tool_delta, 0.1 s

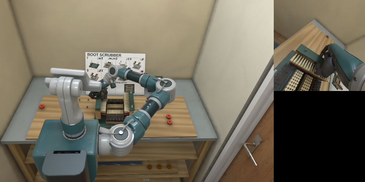R -172 854 921, 0 100 -3, -99 -1 -10, 15, tips 17 26 107, 17 67 108, 6 45 63, -10 43 56, -22 41 51. Base. Camera 996, 5 64 77, 100 -7 0

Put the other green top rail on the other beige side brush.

R500500509500500500485t500510496i502489495m500500501r500500500l500500500 B500500500
